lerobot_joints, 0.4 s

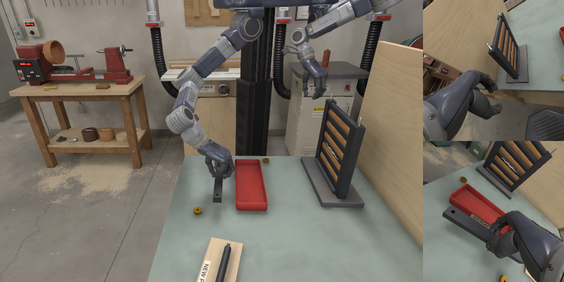R joints 100 51 -83 66 89 -83 -97, 328 -483 74, 0 0 -100, 54 84 0, 20, tips 15 29 124, 23 64 125, 7 64 125, -10 42 56, -22 41 51. L joints -14 106 -115 132 64 -92 149, 253 3 248, -1 0 -100, -100 0 1, 33, tips 15 -23 124, 23 -71 125, 6 -70 125, -10 -41 66, -22 -39 59. Torso joints 691. Base. Camera 944 -838 578, -78 42 -47, 48 87 -3
{"right_j1.pos": 100.2, "right_j2.pos": 50.8, "right_j3.pos": -82.6, "right_j4.pos": 66.0, "right_j5.pos": 88.7, "right_j6.pos": -82.7, "right_j7.pos": -96.6, "right_grip.pos": 20, "right_thumb_x.pos": 15.1, "right_thumb_y.pos": 29.1, "right_thumb_z.pos": 124.1, "right_index_x.pos": 22.7, "right_index_y.pos": 63.8, "right_index_z.pos": 125.1, "right_middle_x.pos": 6.8, "right_middle_y.pos": 63.6, "right_middle_z.pos": 125.0, "right_ring_x.pos": -10.1, "right_ring_y.pos": 42.4, "right_ring_z.pos": 56.1, "right_little_x.pos": -21.8, "right_little_y.pos": 40.9, "right_little_z.pos": 51.0, "left_j1.pos": -14.0, "left_j2.pos": 105.8, "left_j3.pos": -115.5, "left_j4.pos": 132.0, "left_j5.pos": 64.4, "left_j6.pos": -91.7, "left_j7.pos": 149.2, "left_grip.pos": 34, "left_thumb_x.pos": 14.9, "left_thumb_y.pos": -22.5, "left_thumb_z.pos": 124.1, "left_index_x.pos": 23.4, "left_index_y.pos": -70.8, "left_index_z.pos": 125.4, "left_middle_x.pos": 6.3, "left_middle_y.pos": -70.5, "left_middle_z.pos": 125.3, "left_ring_x.pos": -9.6, "left_ring_y.pos": -40.5, "left_ring_z.pos": 66.1, "left_little_x.pos": -21.8, "left_little_y.pos": -39.5, "left_little_z.pos": 59.1, "t1.pos": 691.1, "forward.pos": 0.0, "left.pos": 0.0, "turn_left.pos": 0.0}

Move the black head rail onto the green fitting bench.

{"right_j1.pos": 96.5, "right_j2.pos": 48.1, "right_j3.pos": -83.2, "right_j4.pos": 55.0, "right_j5.pos": 88.7, "right_j6.pos": -78.1, "right_j7.pos": -105.2, "right_grip.pos": 5, "right_thumb_x.pos": 19.8, "right_thumb_y.pos": 66.0, "right_thumb_z.pos": 107.0, "right_index_x.pos": 21.0, "right_index_y.pos": 46.1, "right_index_z.pos": 118.5, "right_middle_x.pos": 5.0, "right_middle_y.pos": 45.1, "right_middle_z.pos": 116.0, "right_ring_x.pos": -10.6, "right_ring_y.pos": 41.9, "right_ring_z.pos": 56.2, "right_little_x.pos": -21.4, "right_little_y.pos": 40.9, "right_little_z.pos": 51.0, "left_j1.pos": -14.0, "left_j2.pos": 105.7, "left_j3.pos": -115.6, "left_j4.pos": 132.0, "left_j5.pos": 64.3, "left_j6.pos": -91.7, "left_j7.pos": 149.2, "left_grip.pos": 35, "left_thumb_x.pos": 15.0, "left_thumb_y.pos": -22.6, "left_thumb_z.pos": 124.1, "left_index_x.pos": 23.3, "left_index_y.pos": -70.7, "left_index_z.pos": 125.4, "left_middle_x.pos": 6.3, "left_middle_y.pos": -70.4, "left_middle_z.pos": 125.3, "left_ring_x.pos": -9.7, "left_ring_y.pos": -40.6, "left_ring_z.pos": 65.5, "left_little_x.pos": -21.6, "left_little_y.pos": -39.5, "left_little_z.pos": 59.1, "t1.pos": 691.5, "forward.pos": 0.0, "left.pos": 0.0, "turn_left.pos": 0.0}
